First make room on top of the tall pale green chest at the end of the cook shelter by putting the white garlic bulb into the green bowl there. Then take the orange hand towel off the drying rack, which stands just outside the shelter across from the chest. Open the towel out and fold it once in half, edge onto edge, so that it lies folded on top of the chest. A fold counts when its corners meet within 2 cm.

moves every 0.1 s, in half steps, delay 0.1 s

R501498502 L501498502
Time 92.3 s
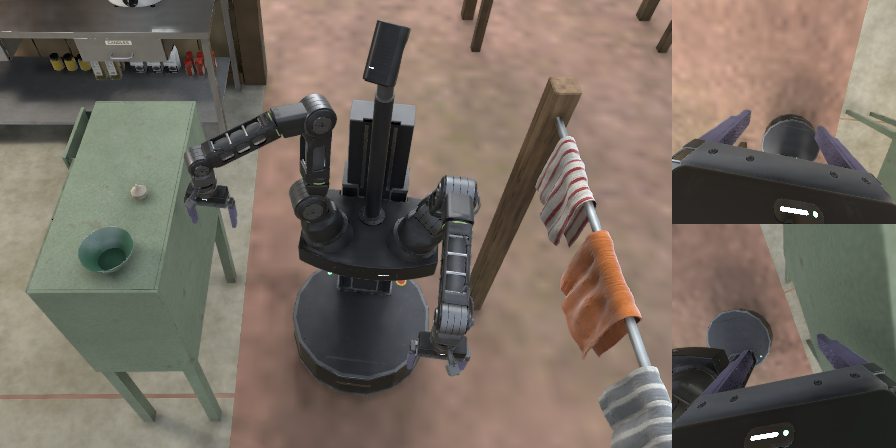C553 R409838506500600500401500513110e487756537 L562838391500600500401500513110e575765474

R501494502 L501494502
R501480502e500482500 L501480502e500482500
R501464502e500464500 L501462502e500464500
R501454502e501458502 L501452502e500456500
R503450503e503460501 L502452504e500458500
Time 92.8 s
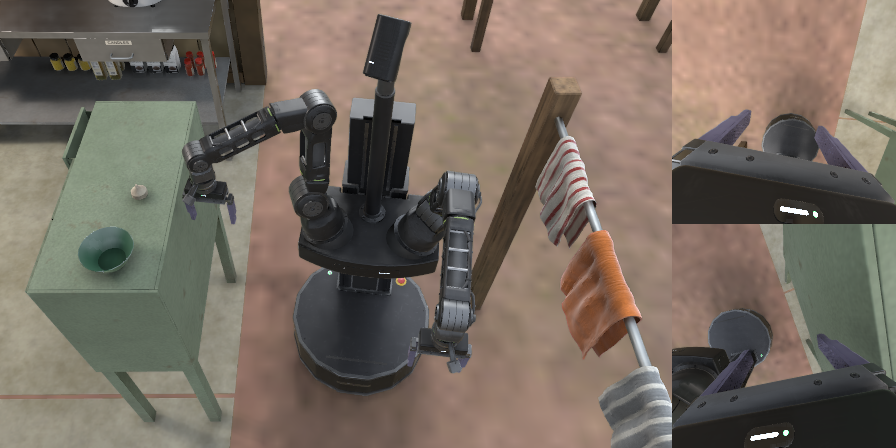C553 R409832506500600500401500513110e487753537 L562832391500600500401500513110e575761474

R501454502e502460499 L501454502e500460500
R501464502e500460500 L503462501e500460500
R501478502e497464499 L503478501e500464500
L501492502
hold
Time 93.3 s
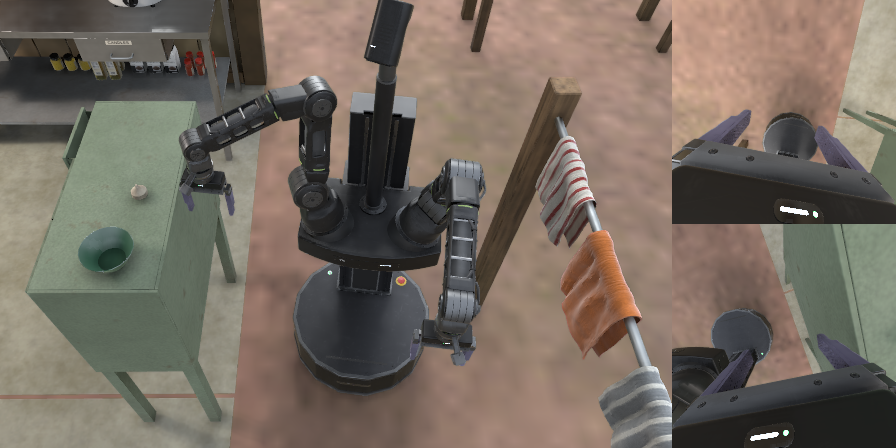C553 R409823506500600500401500513110e487741537 L562823391500600500401500513110e575750474

R501498502
hold
hold
E493497
E471488
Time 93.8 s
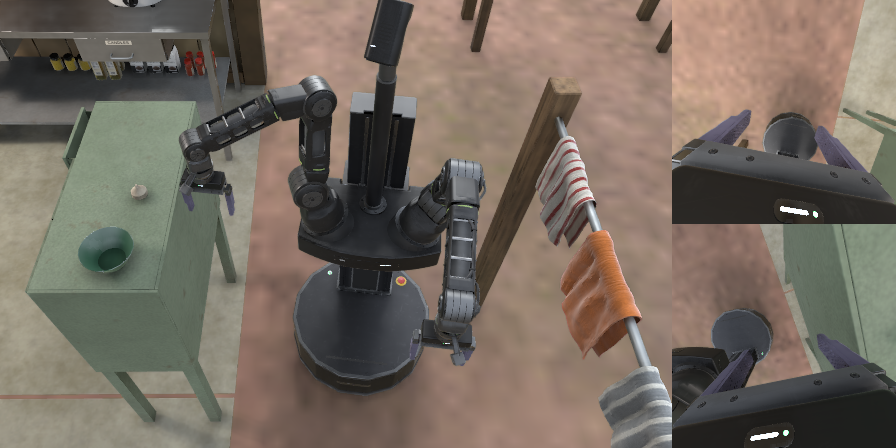C553 R409823506500600500401500513110e487741537 L562823391500600500401500513110e575750474

E439475
E407462
E387454
E384453
E399459
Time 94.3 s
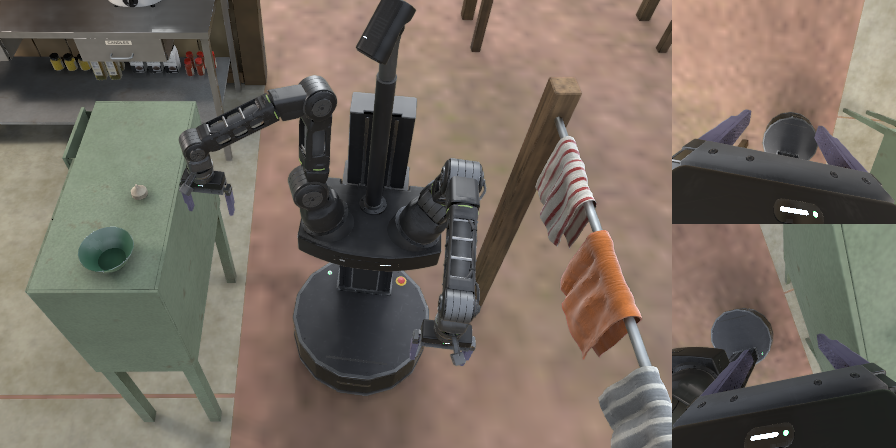C553 R409823506500600500401500513110e487741537 L562823391500600500401500513110e575750474

E431472
hold
hold
hold
hold
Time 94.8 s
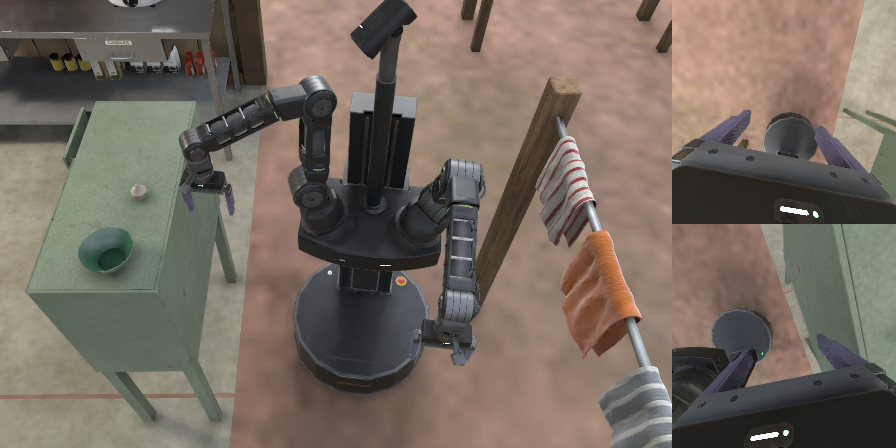C553 R409823506500600500401500513110e487741537 L562823391500600500401500513110e575750474

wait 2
R501498503500500500462
R499492502499504502500
R495484502496508503500
R489474504494516504500
R485464504494522504500
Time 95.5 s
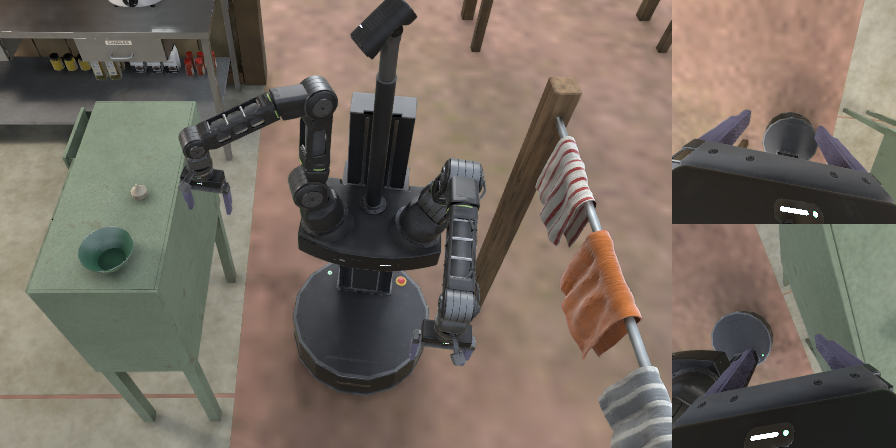C553 R408821506499600499402499518098e487741537 L562823391500600500401500513110e575750474

R480454504493526506500
R475450506492530507500
R472456509492532507500
R464464510492534507500
R455474512489534508500
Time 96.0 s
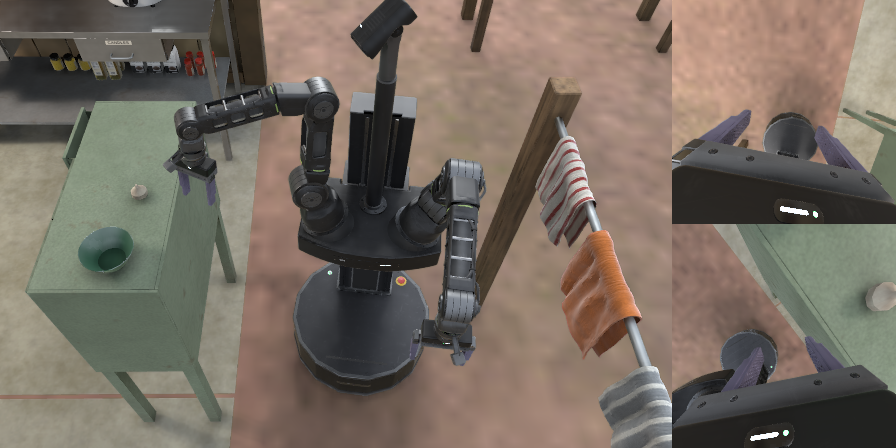C553 R401809508491599493411496545072e488741535 L562823391500600500401500513110e575750474

R449482514489532508500
R448488513491532509500e480498482
R443490513492532507500e476498480
R442490515491532509500
R441492517491532509500
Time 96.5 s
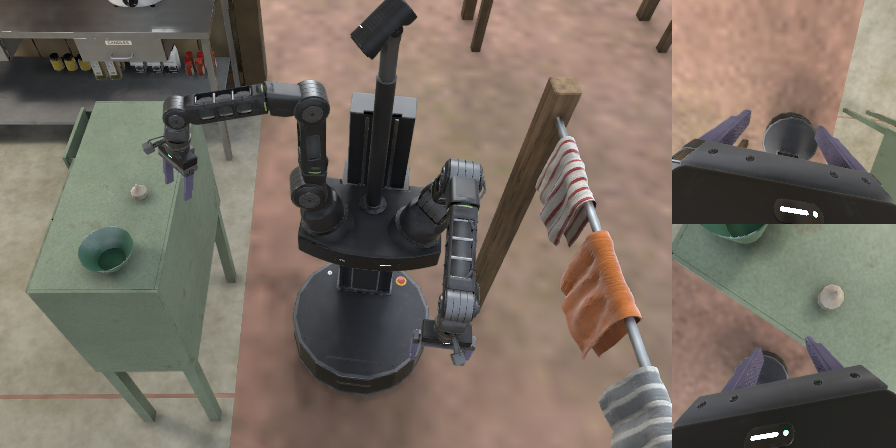C553 R386804511481598489430495571072e483741531 L562823391500600500401500513110e575750474

R444492516491532509500
R442492515491532509500
R442492515491532509500
R444492516492532507500
R451492515492528507500
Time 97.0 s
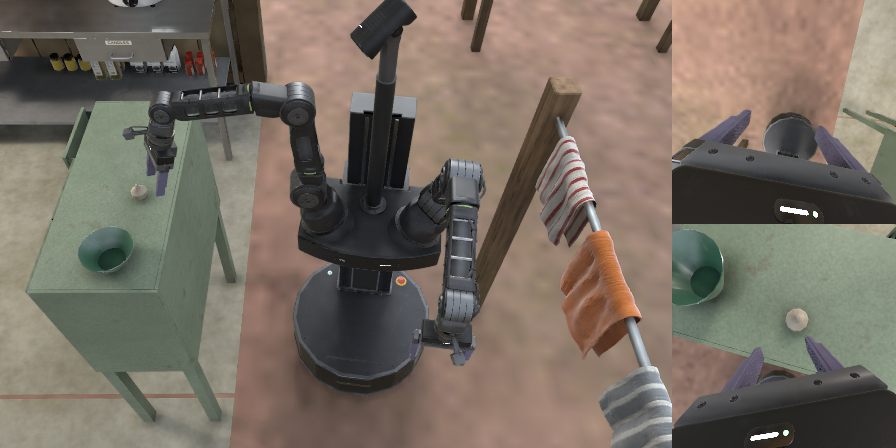C553 R369803515470595488456497590072e475740529 L562823391500600500401500513110e575750474

R458492514492524507500
R471494511495518506500
R483496508498510504500
R494496504499504502500
hold
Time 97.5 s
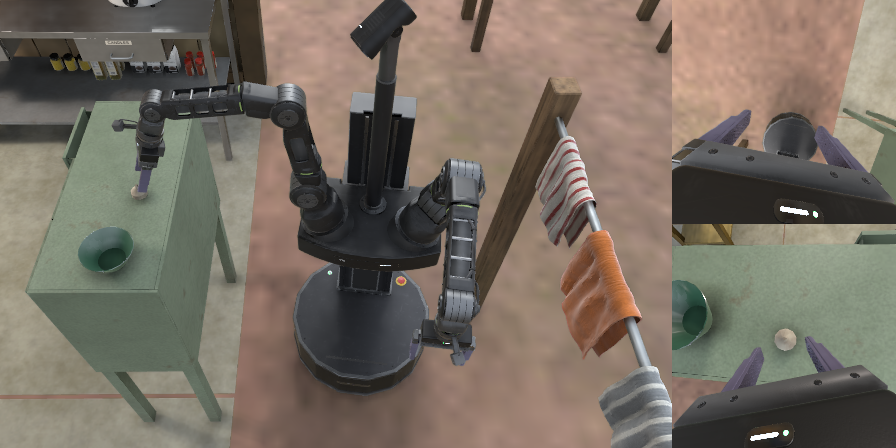C553 R360801517464593490472500596072e469741528 L562823391500600500401500513110e575750474

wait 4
R503498504
hold
R503498504
hold
hold
R497508501
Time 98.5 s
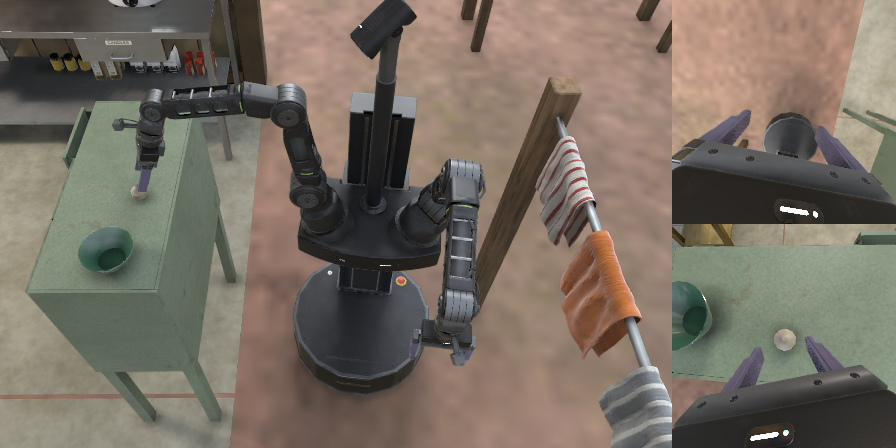C553 R360801517464593490472500596072e469741528 L562823391500600500401500513110e575750474

R491522500
R483534499
R478542499
R477548498
R478546499
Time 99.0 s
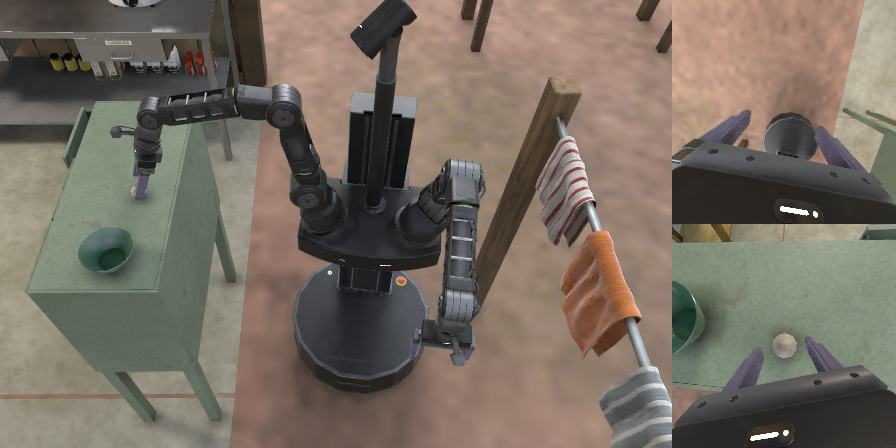C553 R357809517464593490472500596072e465742528 L562823391500600500401500513110e575750474

R483538499
R489526499
R496512500
hold
hold
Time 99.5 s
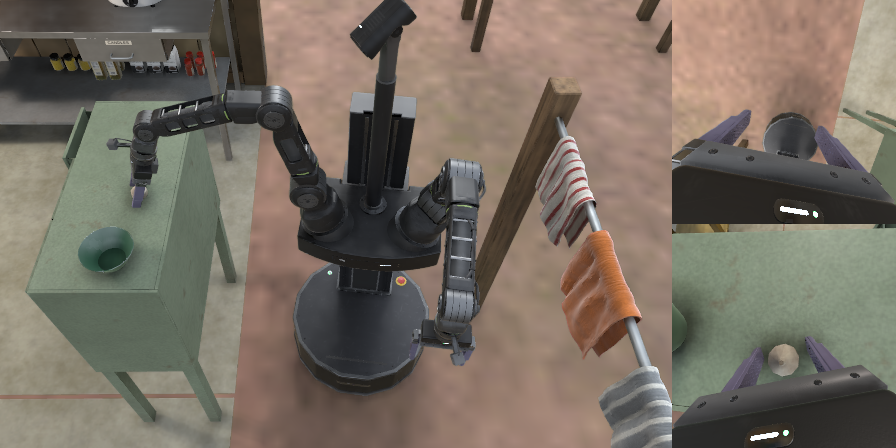C553 R352818516464593490472500596072e460743529 L562823391500600500401500513110e575750474

hold
R502502501
R502506501
R502510501
R501498503
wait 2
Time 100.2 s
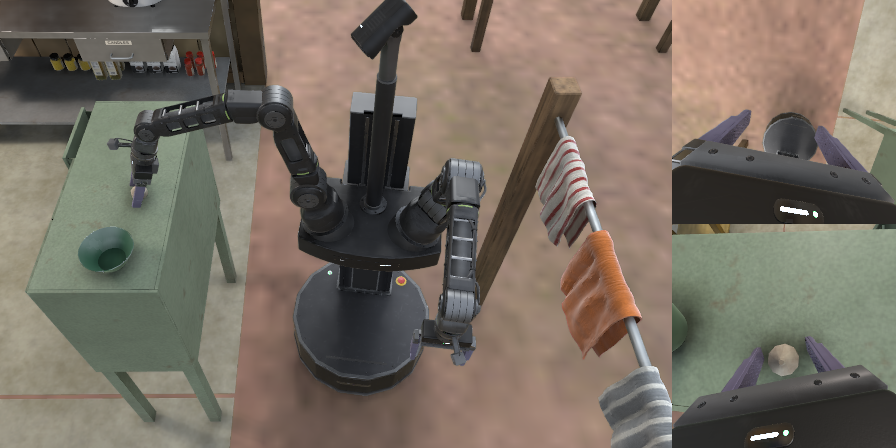C553 R352818516464593489472500596072e460743529 L562823391500600500401500513110e575750474

R502498501
hold
hold
R502498501499500502470
hold
R502496501
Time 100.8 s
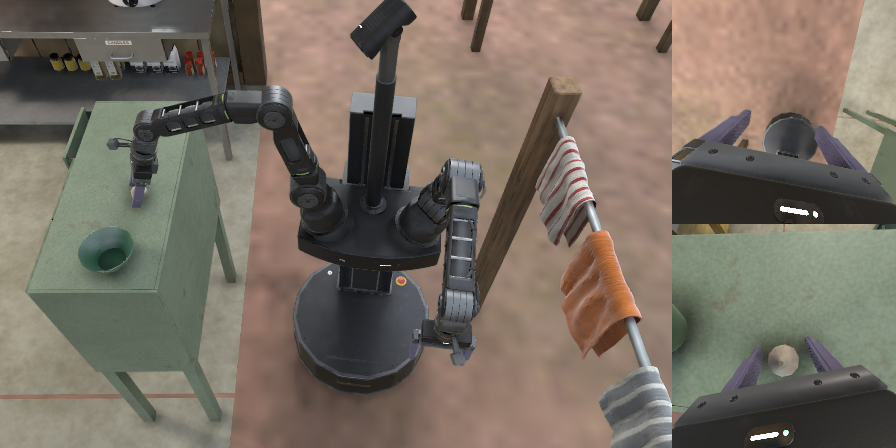C553 R352818516464593489472500596072e460743529 L562823391500600500401500513110e575750474

hold
hold
hold
hold
hold
R503486499500500500493
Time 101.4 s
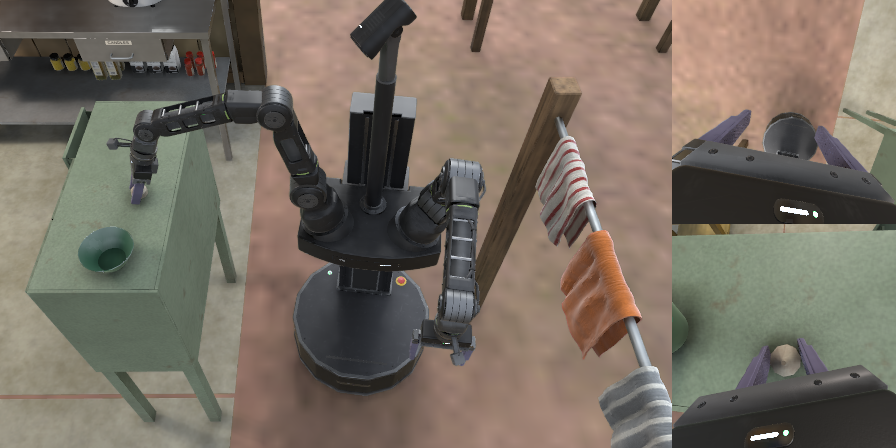C553 R352817516464593489472500596046e460743529 L562823391500600500401500513110e575750474

R502470492500500500504
R501450483
R498434477
R497430468
R498438457
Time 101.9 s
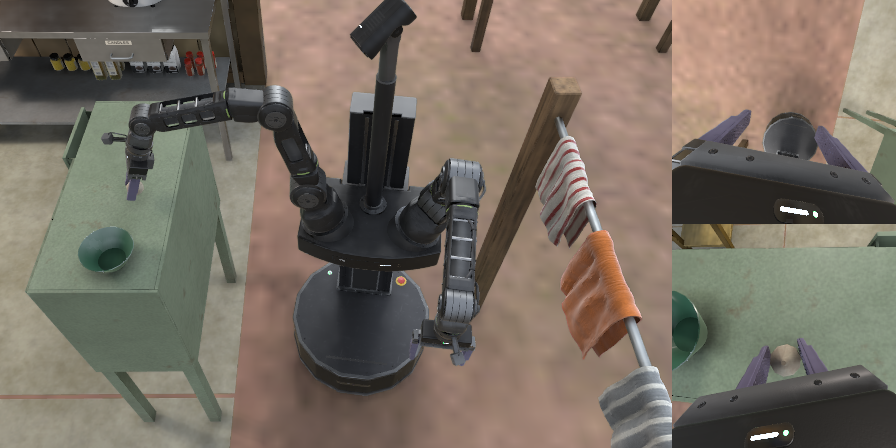C553 R351807512464593489472500596046e460743528 L562823391500600500401500513110e575750474

R495456440
R491476421
R490490409
R490496403500500500500
R489498400
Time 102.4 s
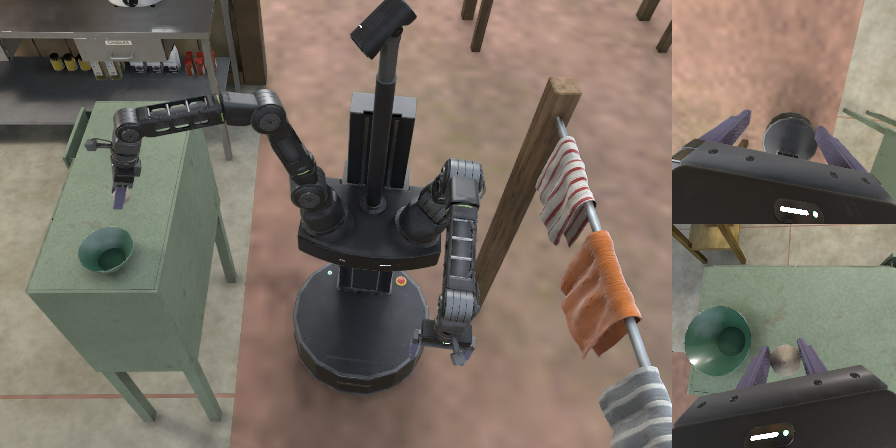C553 R349797493464593490472500596046e453745527 L562823391500600500401500513110e575750474

R489498402
R491498405
R492498414
R495498436
R497498459
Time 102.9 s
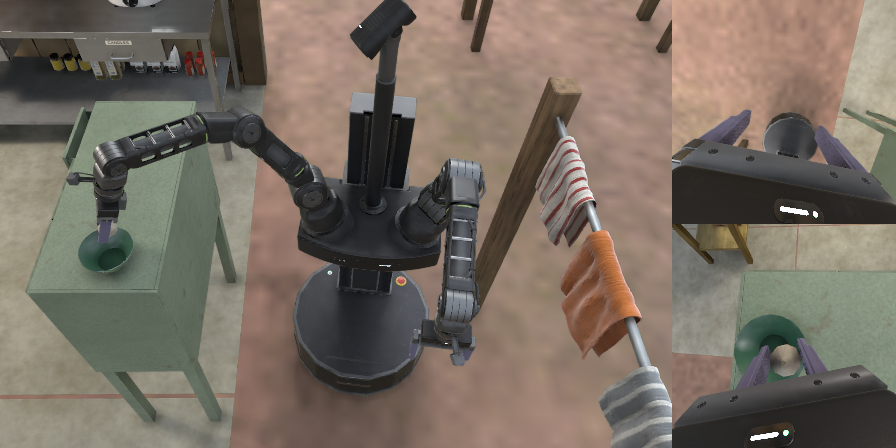C553 R346798466464593490472500596046e438753519 L561823391500600500401500513110e575750474

R501496483498500499500
R504496497
hold
hold
R504508502
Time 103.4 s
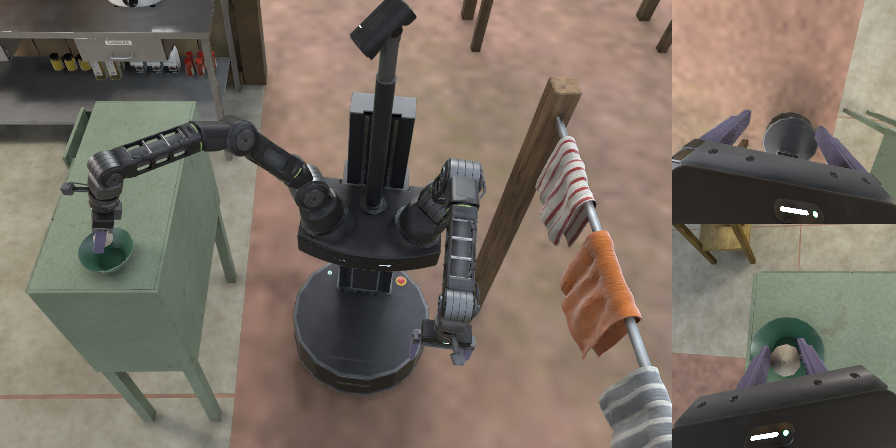C553 R345797460465593489472500596046e435755516 L562823391500600500401500513110e575750475

R503522504
R503538504501500503500
R503550504
R505550504
R505546504
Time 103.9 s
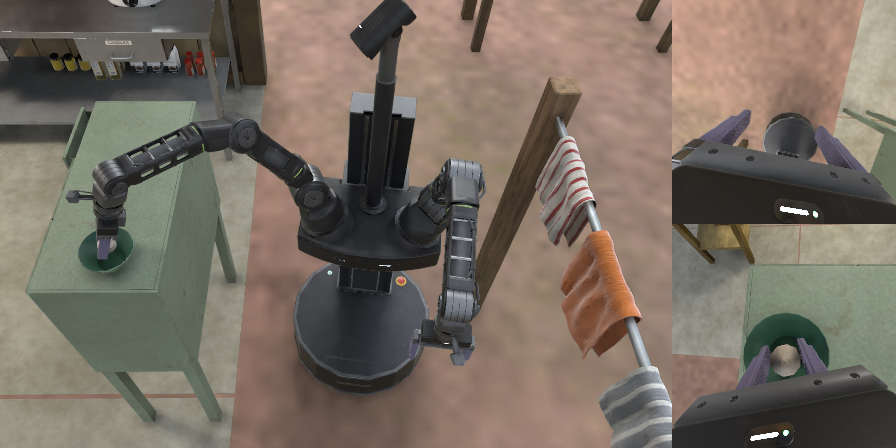C553 R345806460464593490472499596046e437754518 L562823391500600500401500513110e575750474

R503536504
R504524502
R504514502
R504508502
hold
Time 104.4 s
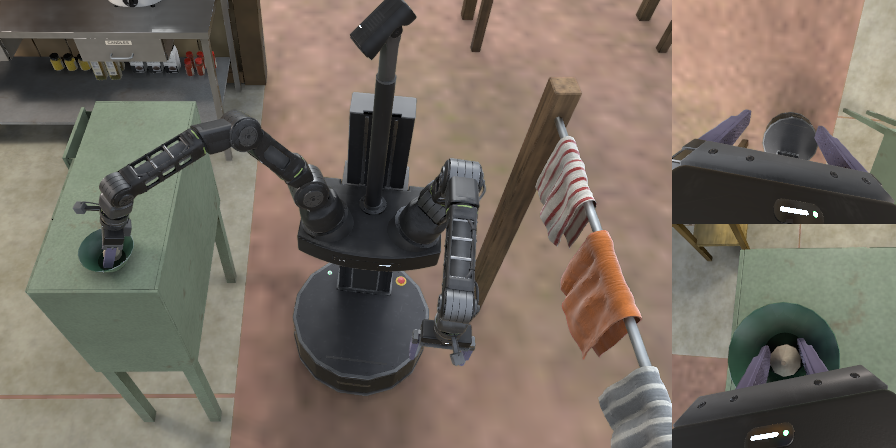C553 R345816460464593490472500596046e437753519 L561823391500600500401500513110e575750474

R501498503
hold
hold
R504498502500500500510
R504498502500500500506
hold
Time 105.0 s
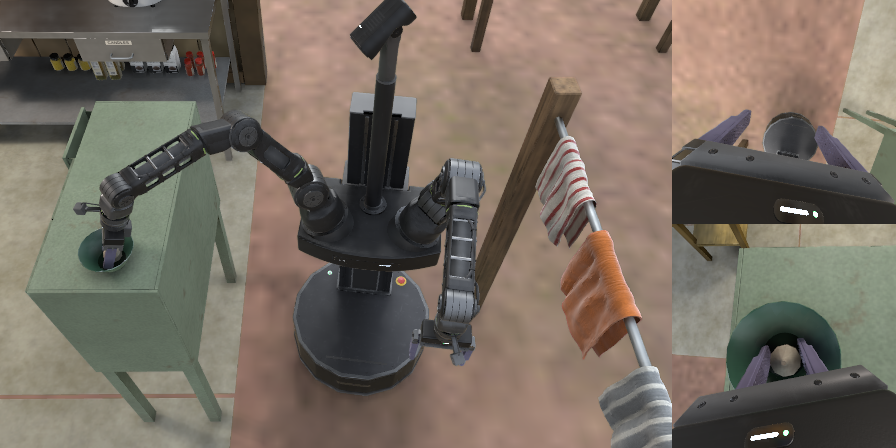C553 R345816460464593490472500596046e437753519 L562823391500600500401500513110e575750474

hold
hold
hold
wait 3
R503490504
R505478504
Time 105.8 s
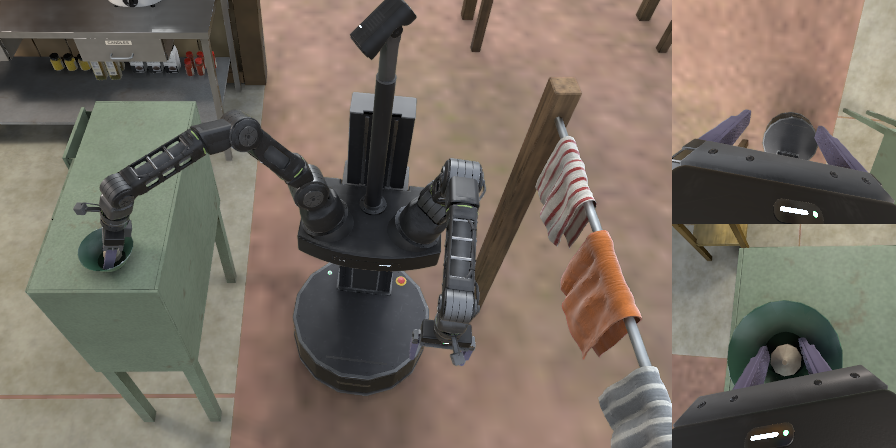C553 R345816460464593490472500596051e437753519 L562823391500600500401500513110e575750474

R509456504
R518438504
R525426507
R531422510
R527436508
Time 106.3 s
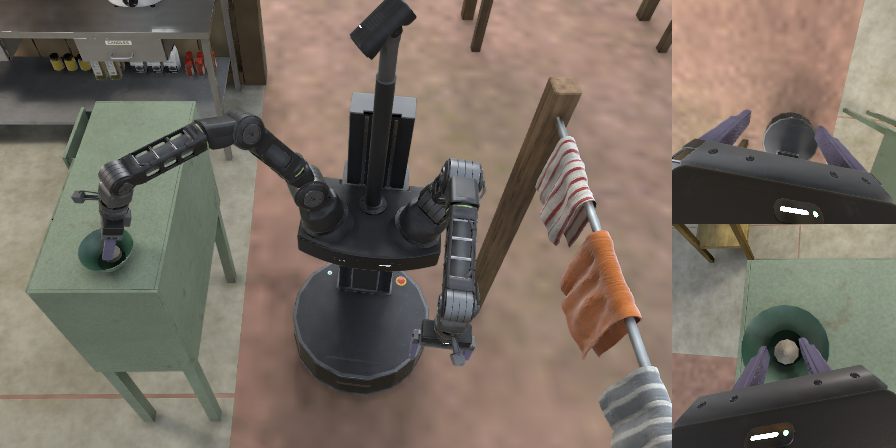C553 R348804461464593490472500596052e440752519 L562823391500600500401500513110e575750474

R519458507
R509480504
R503494504
R501498503
hold
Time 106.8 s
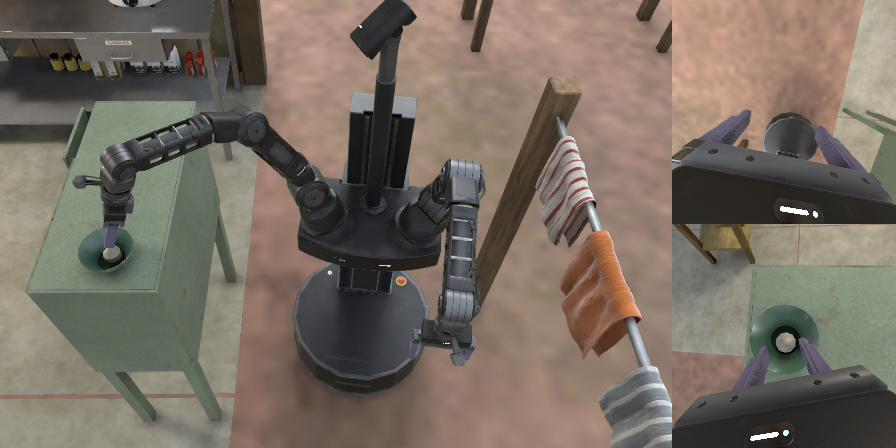C553 R352794462464593490472500596052e442750520 L562823391500600500401500513110e575750474

E501500
E513501
E536502
E566504
E595506
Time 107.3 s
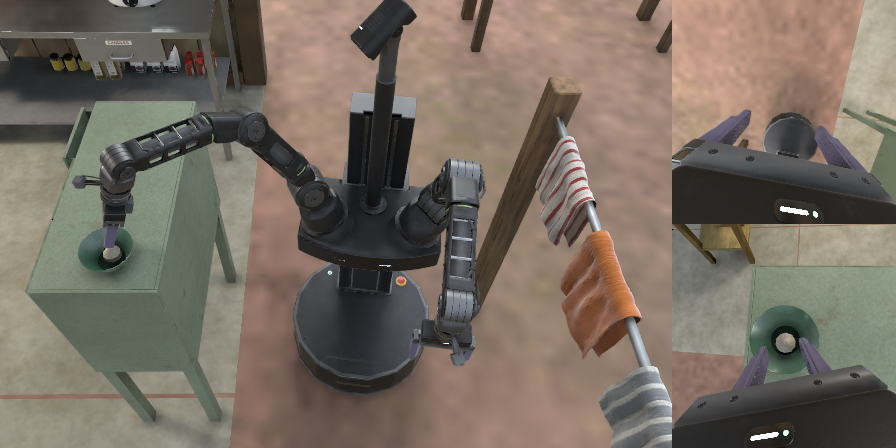C553 R352794463464593490472500596052e442750520 L562823391500600500401500513110e575750474

E621508
E641509
E654510
E659510
E655510
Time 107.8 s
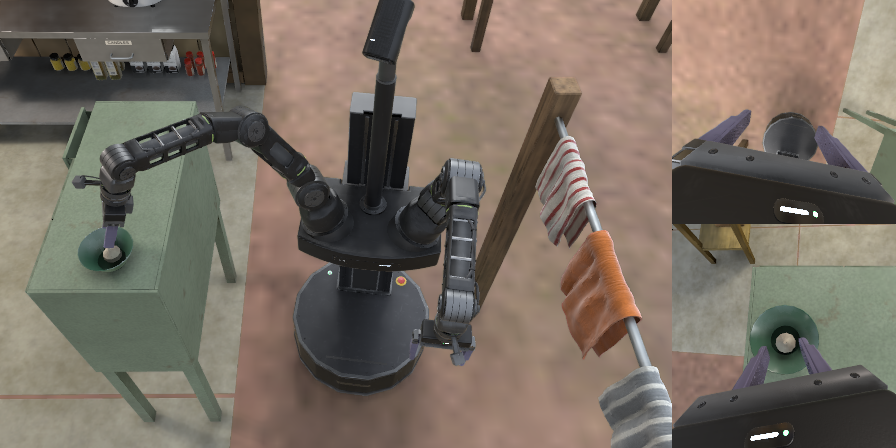C553 R352794463464593490472500596052e442750520 L562823391500600500401500513110e575750474

E643509
E624508
E598506
E567504
hold
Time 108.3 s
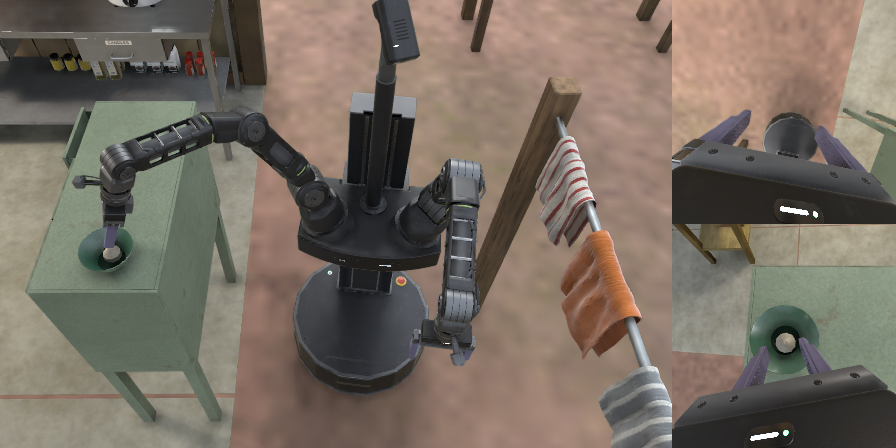C553 R352794463464593490472500596052e442750520 L562823391500600500401500513110e575750474

hold
hold
hold
hold
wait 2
R513498500497496501484 L511496510496498498460
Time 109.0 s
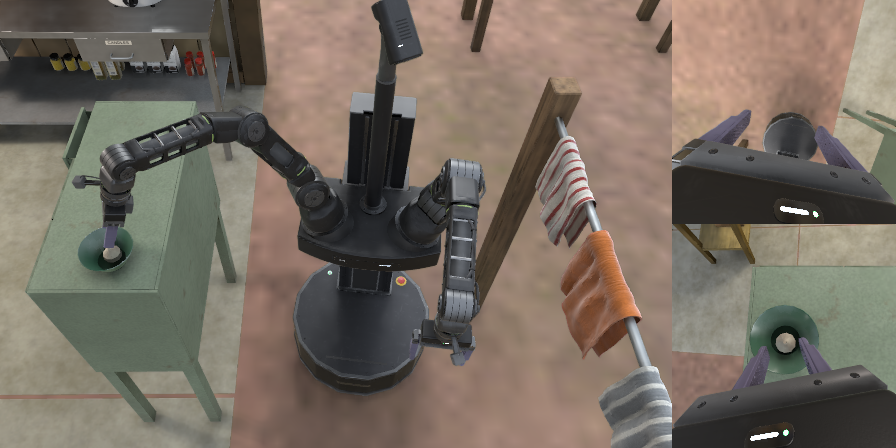C553 R352794463464593490472500596052e442750520 L562823391500600500401500513110e575750474

R524498496496490503500 L524490519492498498460
R542498496495484502500 L541482534486496497460
R557498493491478500500 L554478545483492494460
R570498490488472501500 L566472556478492491460
R579500486487468500500e573476523 L576470563473492491460
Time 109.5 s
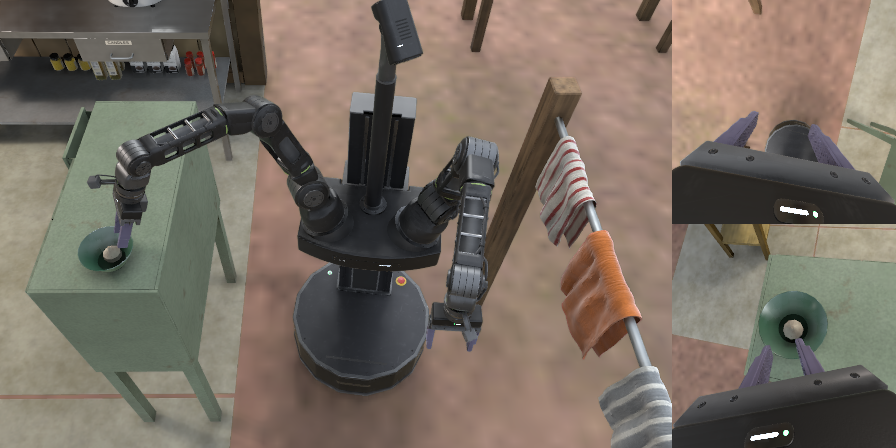C553 R362794460465591479458504591037e451746524 L571819399505599488400506508082e585745487

R584498484487466500500e574480522 L579470566473490491460
R584498484487466500500 L580470563473488491464
R584500484487466500500 L579468562473490491500e612556585
R583502486487464500500 L577464565474490489500e574552598
R581500485487464500500 L579462566474488489500e543546611
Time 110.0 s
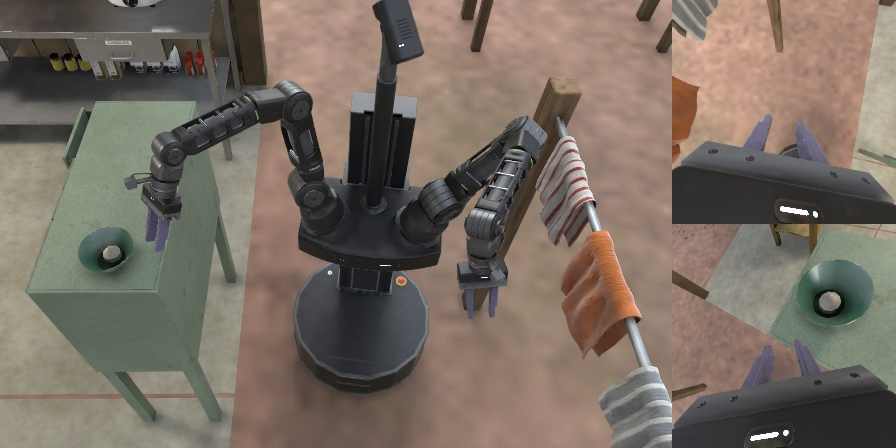C553 R385795456474587458431514571036e470741532 L592810416514592462401514497037e621753513

R581502485487466500500 L580464567474488489500e520544622
R578508483487466500500 L580464567474488489500e496546628
R573518479487466500500 L580464569474488489500e476548629
R567532473488466501500 L578464568476488490500e458552629
R560542470488466501500 L577464565476490490500e439556622
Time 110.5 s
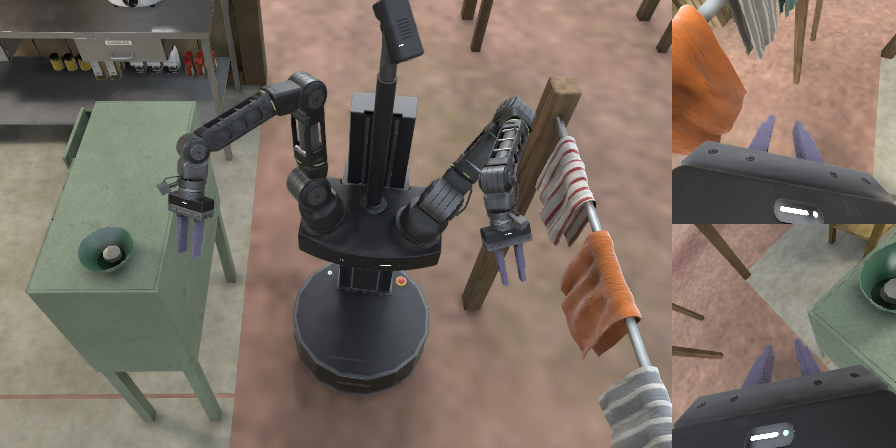C553 R407798450490580441412521543036e479742542 L615800435527577442404520482033e626768547

R556552465487466500500 L577464565474490489500e441568609
R553558462487466500500 L576464567473488491500
R551560461486466502500 L575464565473488491500
R551562461486464502500 L578464564473490491500
R553562462488466501500 L577464565474490489500
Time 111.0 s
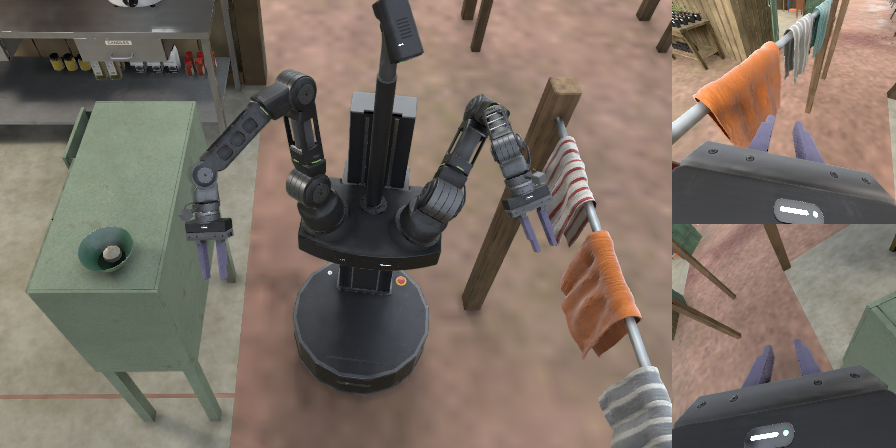C553 R423813440511572431403523509036e472743547 L636790453539556427408522467033e613789575

R550560462488468501500 L571468563476490490500e451574540
R543552468488470501500 L556474548480492495500e387510542
R538546472490474502500 L542480537485494495500e351460530
R536544473490476502500 L534480530487494494500e371454511
R542552470488472501500 L527484522490494497500e420470500
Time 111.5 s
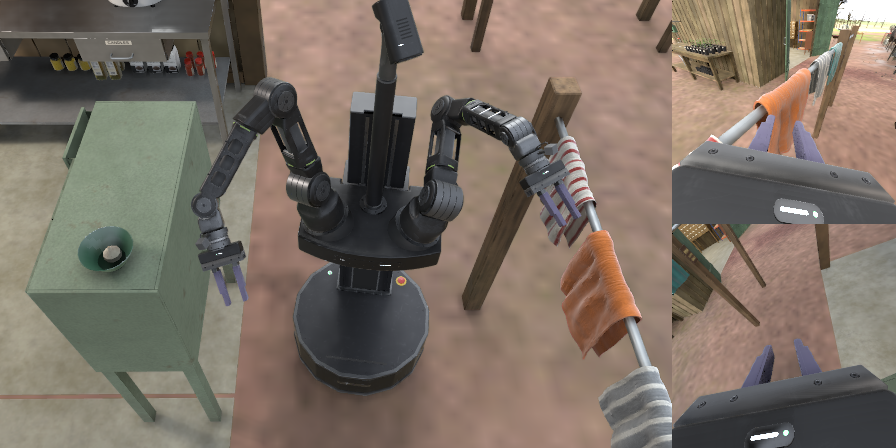C553 R435828431530565430405521478036e460744540 L652783468548538421412520457033e591800587

R551558465488468501500 L520492514494496499500e456486498
R554560464486466502500 L511498505e480494499
R553560466486464502500
R551562465486466502500 L501500498500500500500
R551562465486466502500
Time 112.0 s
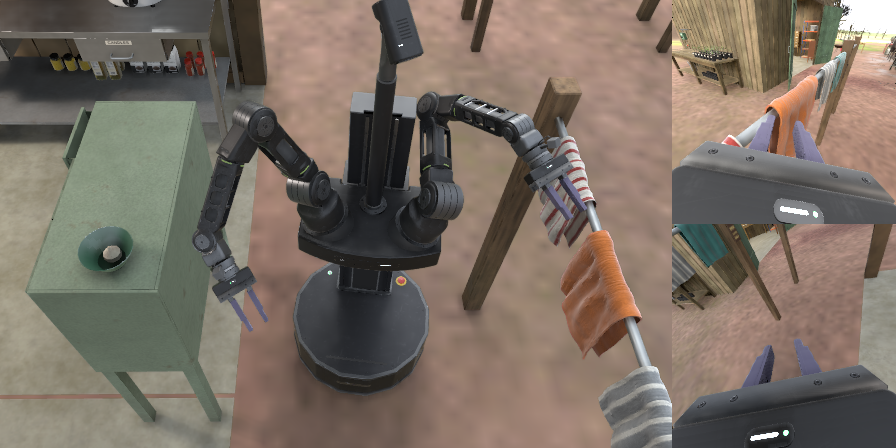C553 R449845422552557436417516447036e447748521 L656781471550534420413519454033e579796586

R552560468487466503500
R552560468487468503500
R552560468486466502500
R549560469486468502500
R543554472488472501500
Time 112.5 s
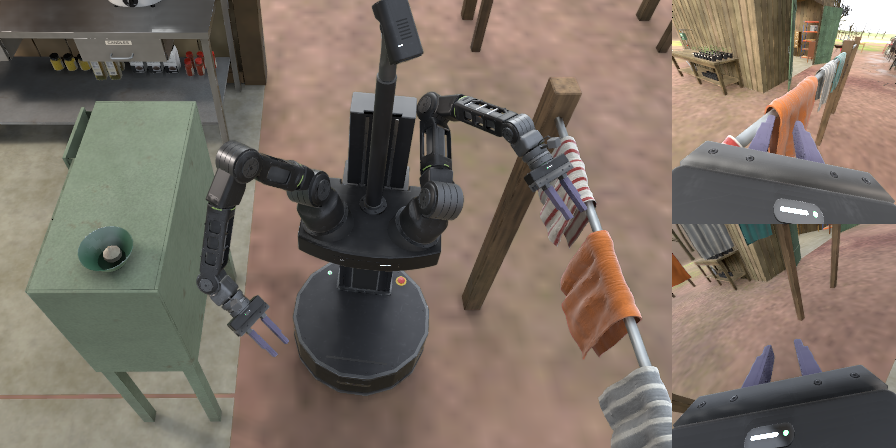C553 R464862413570550449439506421036e438760497 L656781471550534420413519454033e579796586

R536544478491476500500
R525530486493484501500
R517518493495490502500
R508508497
hold
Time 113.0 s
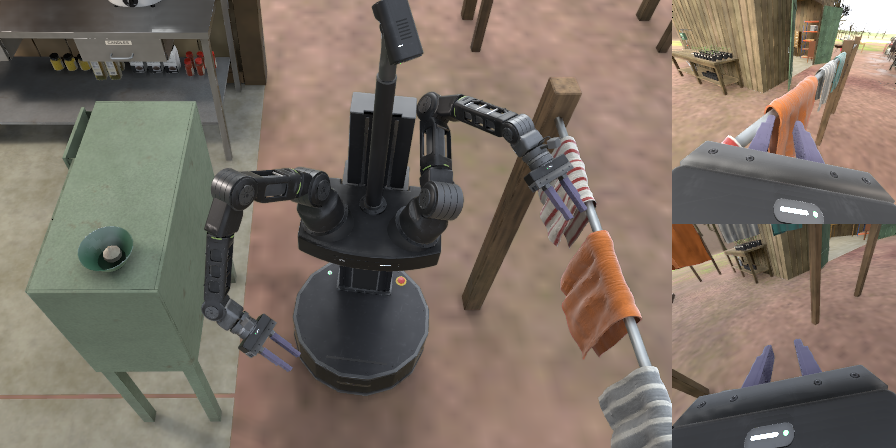C553 R471871408578547459454499411036e434771484 L656781471550534420413519454033e579796586

L500500500
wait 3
R498498499
R496500498
R498500499
hold
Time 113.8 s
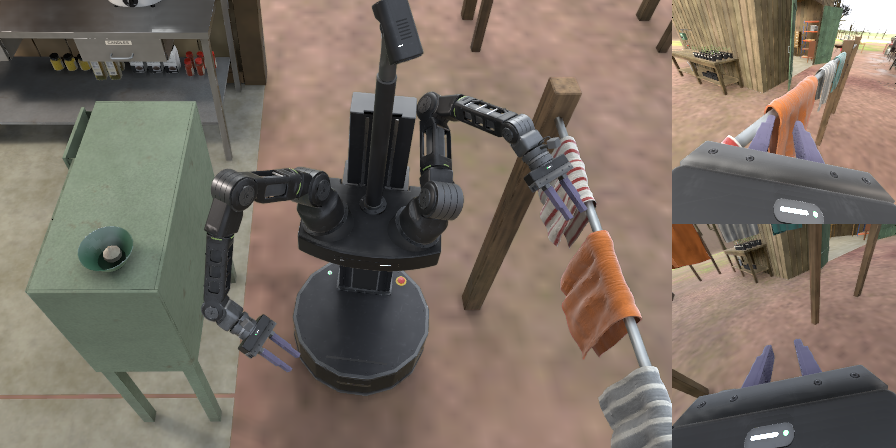C553 R471872408578547459453499411036e434771483 L655781471550534420413519454033e579796586

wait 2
R500502500 L502504501
R500510500e497512501 L502510501e500510500
R500520500e497522501 L500520500e500522500
R502530501e500530500 L500530500e500532500
R502538501e500538500 L500538500e498538499
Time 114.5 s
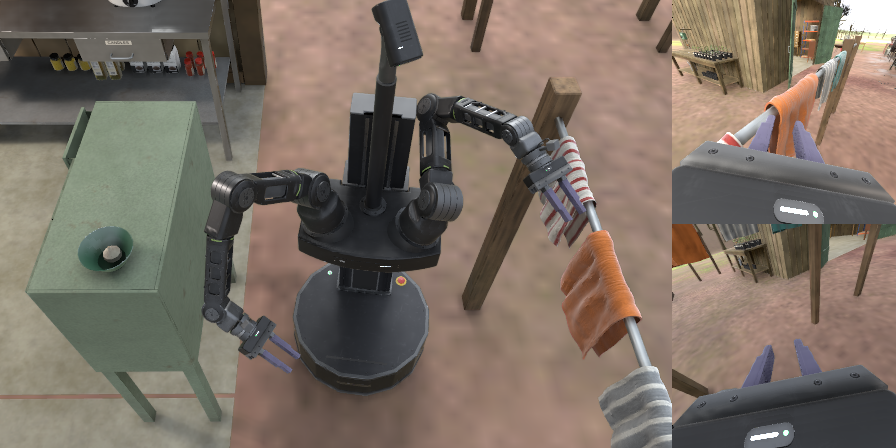C553 R471874408578547459453499412036e434774483 L655784471550534421413519454033e579799586

R500546500e499546497 L502546501e497544501
R500550500e497548496 L502550501e497546501
R500546500e497546496 L500548500e497544501
R500542500e498542499 L500542500e500542500
R502540501e500540500 L502540501e500540500
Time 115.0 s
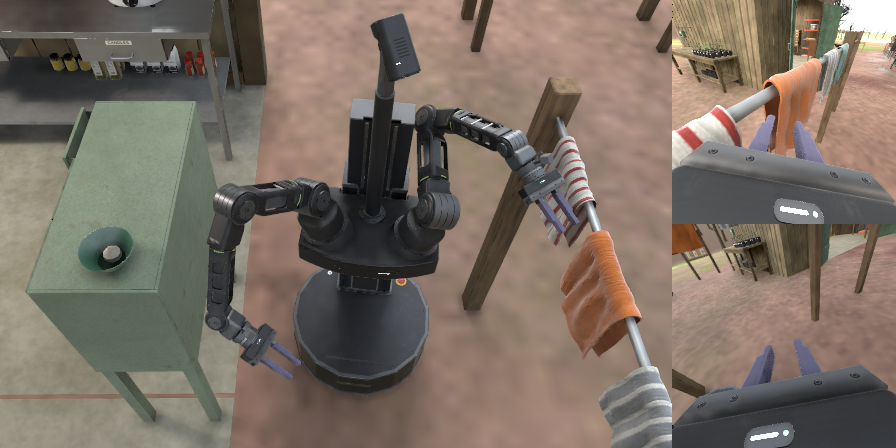C553 R471887408578547459453499411036e433786483 L655797471550534420413519454033e578810587

R502536501e502538501 L502536501e500538500
R501536498e502538501 L500538500e500540500
R500540500e500542500 L500542500e500542500
R502542501e498542499 L500542500e500542500
R502538501e500540500 L502538501e500540500
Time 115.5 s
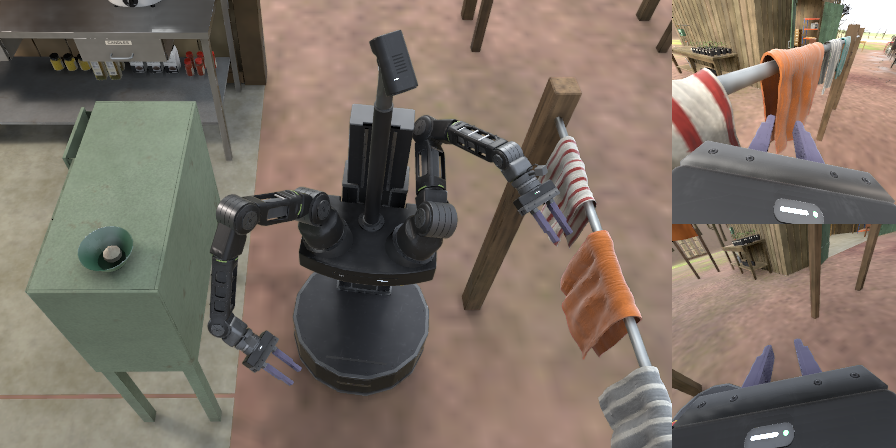C553 R471898408578547459453499412036e434798483 L655808471550534420413519454033e578822587

R500538500e500540500 L502538501e500540500
R500540500e500542500 L500540500e500540500
R500540500e500542500 L500540500e500542500
R500542500e500542500 L500542500e500542500
R502538501e500540500 L502540501e500540500
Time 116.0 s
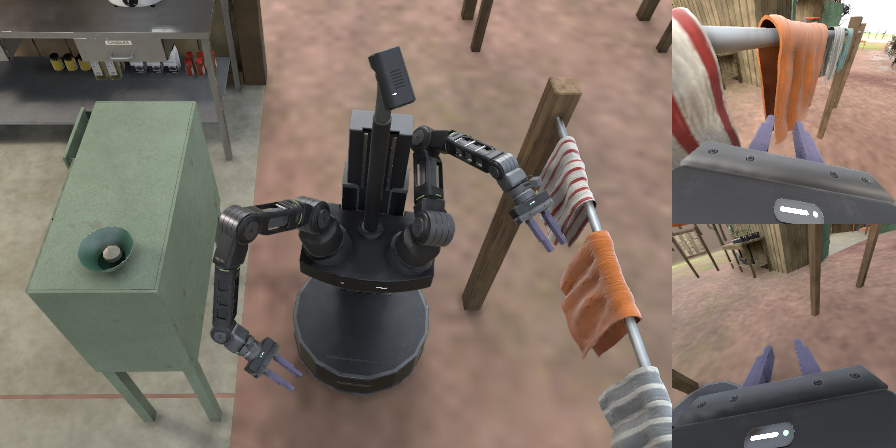C553 R471910408578547459453499412036e433809483 L655819471550534420413519454033e578833587

R500538500e500538500 L502538501e500540500
R500538500e500540500 L500540500e500540500
R500540500e500540500 L500540500e500540500
R500538500e500538500 L500536500e500538500
R502532501e501534503 L500532500e501536498
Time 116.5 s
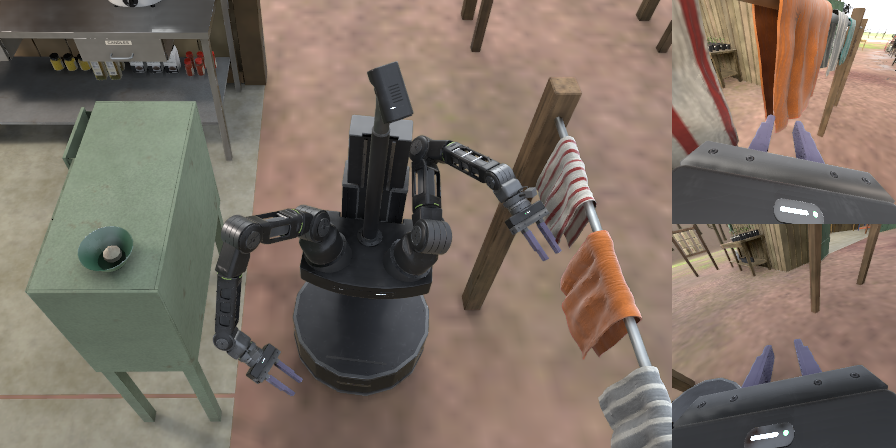C553 R471921408578547459453499412036e433820483 L655831471550534420413519454033e578845587

R502522501e504528506 L502524501e504530497
R500512500 L502512501e503518499
R500502500
hold
hold
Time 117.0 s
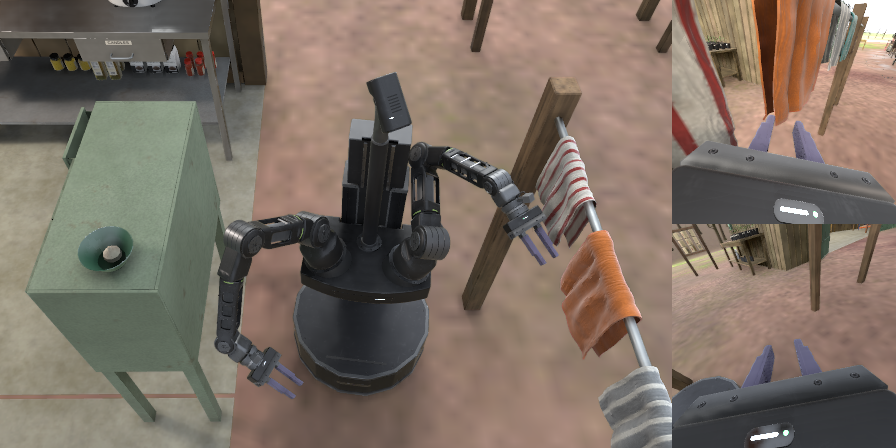C553 R471926408578547459453499412036e434826484 L655836471550534420413519454033e579851586

hold
hold
L509506496
L516510490
L526514484
L534518481
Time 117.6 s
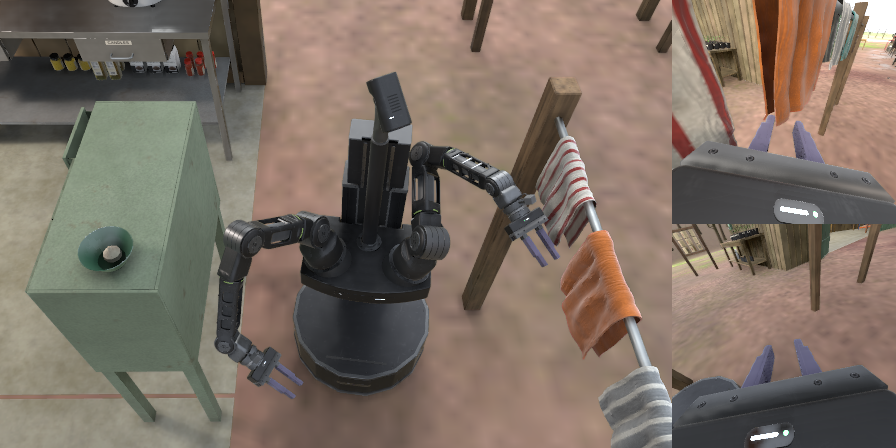C553 R471926408578547459453499412036e434826484 L657837469550534420413519454033e580850586

L538522479
L534520477
L522516475
L511514474
L502512474
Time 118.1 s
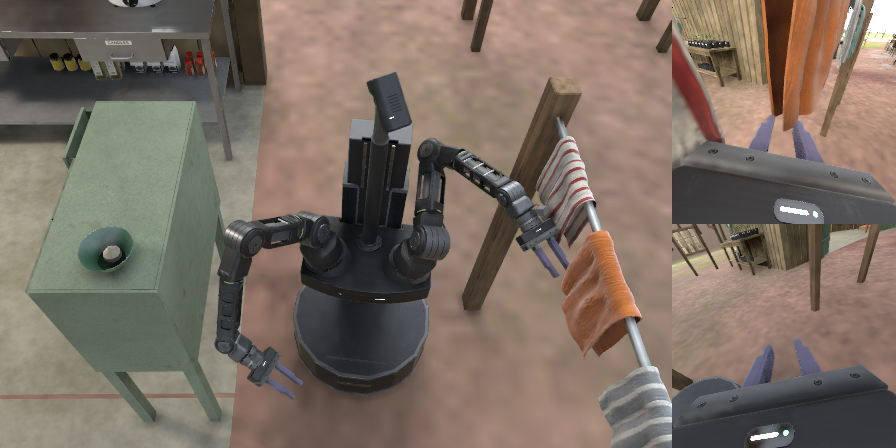C553 R471926408578547459453499412036e434826484 L666842463550534420413519454033e586843583

L496510476
L490508479
L484506483498500499467
L487502491
L493502496
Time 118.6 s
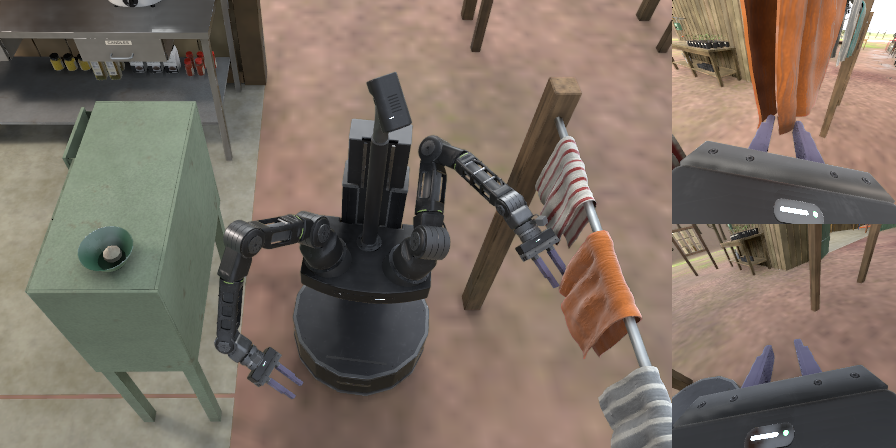C553 R471926408578547459453499412036e434826484 L664845457550534420413519454033e585837580

L500500500
L507498504
L508498506
L508498506
hold
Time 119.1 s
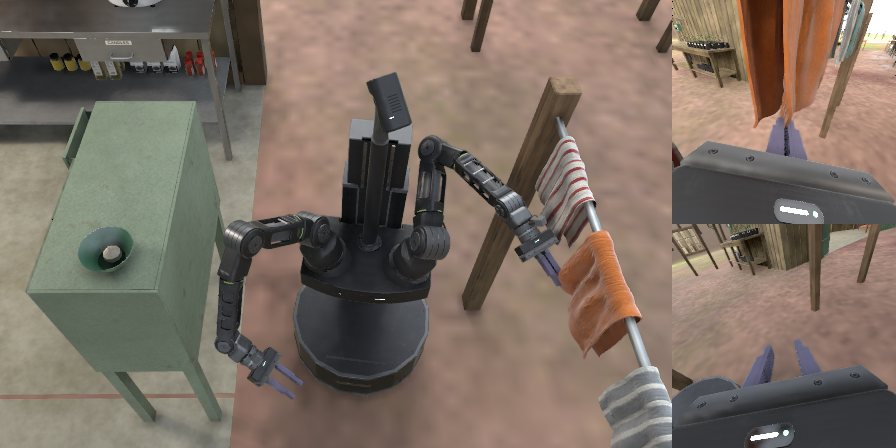C553 R471926408578547459453499412036e434826484 L664845457550534420413519454003e585837581

hold
hold
hold
hold
hold
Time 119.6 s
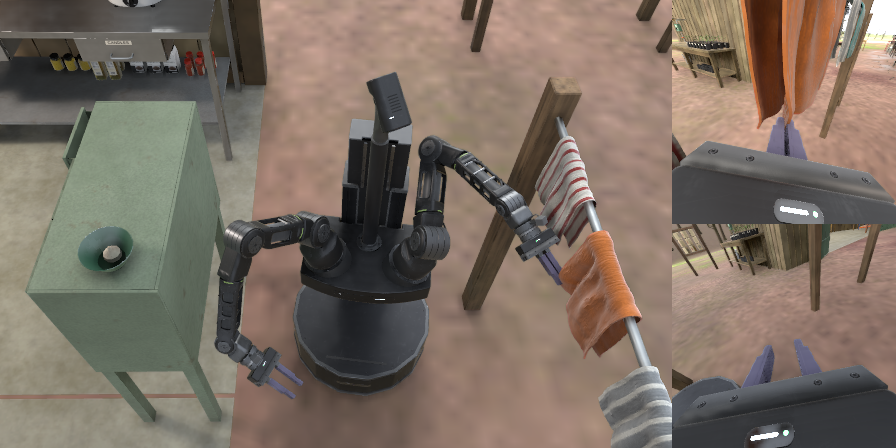C553 R471926408578547459453499412036e434826484 L665845457550534420413519454003e585838581

hold
hold
hold
hold
hold
